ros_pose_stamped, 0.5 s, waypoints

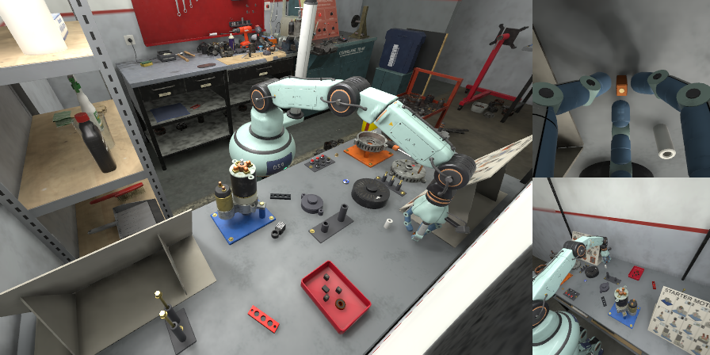R 674 115 22, 0 0 -100, -59 -81 0, 22, tips 0 -19 147, 16 9 146, -17 9 146. Base. Camera 805 -544 658, -64 41 -65, 55 84 -1
pose: {position: {x: 0.6738, y: 0.1150, z: 0.0216}, orientation: {x: 0.951, y: -0.309, z: 0.003, w: 0.001}}
gripper: {position: 0.0216}
thumb: {thumb_x: 0.0000, thumb_y: -0.0190, thumb_z: 0.1469}
index: {index_x: 0.0162, index_y: 0.0092, index_z: 0.1465}
middle: {middle_x: -0.0165, middle_y: 0.0089, middle_z: 0.1464}
base: {forward: 0.0000, left: 0.0000, turn_left: 0.000}

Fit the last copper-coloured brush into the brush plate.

pose: {position: {x: 0.6737, y: 0.1150, z: 0.0217}, orientation: {x: 0.951, y: -0.309, z: 0.003, w: 0.001}}
gripper: {position: 0.0077}
thumb: {thumb_x: 0.0000, thumb_y: -0.0089, thumb_z: 0.1470}
index: {index_x: 0.0100, index_y: 0.0061, index_z: 0.1466}
middle: {middle_x: -0.0103, middle_y: 0.0058, middle_z: 0.1465}
base: {forward: 0.0000, left: -0.0002, turn_left: 0.000}
